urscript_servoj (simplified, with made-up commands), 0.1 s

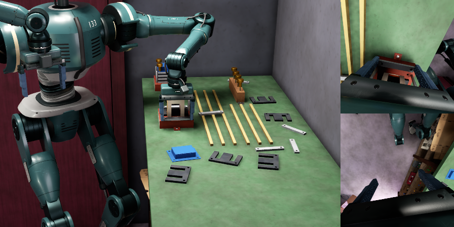R joints -20 133 43 134 -50 73 -118, 291 -198 1051, 0 0 -100, 0 100 0, 110. L joints 81 76 -97 133 -103 80 28, 313 282 848, 0 0 -100, -52 -86 -1, 95. Torso joints 357. Base. Camera 1763 -765 1623, -75 53 -39, 57 82 0
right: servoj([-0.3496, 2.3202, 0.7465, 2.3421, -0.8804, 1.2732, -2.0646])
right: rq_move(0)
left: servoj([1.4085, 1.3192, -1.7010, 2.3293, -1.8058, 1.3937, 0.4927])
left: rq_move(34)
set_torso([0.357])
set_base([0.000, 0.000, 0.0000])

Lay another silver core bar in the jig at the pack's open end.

left: servoj([1.4085, 1.3240, -1.7010, 2.3285, -1.7952, 1.4000, 0.4852])
left: rq_move(64)
set_base([0.000, 0.000, 0.0001])
